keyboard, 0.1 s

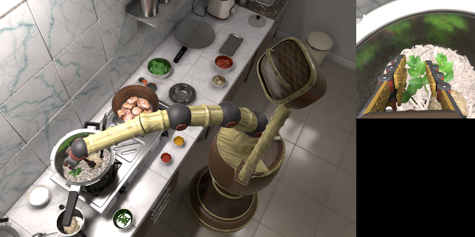R -453 1393 588, -40 90 17, 40 0 92, 34. Base. Camera 1618, 4 85 52, 100 -4 0

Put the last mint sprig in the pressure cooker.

> f1 z14
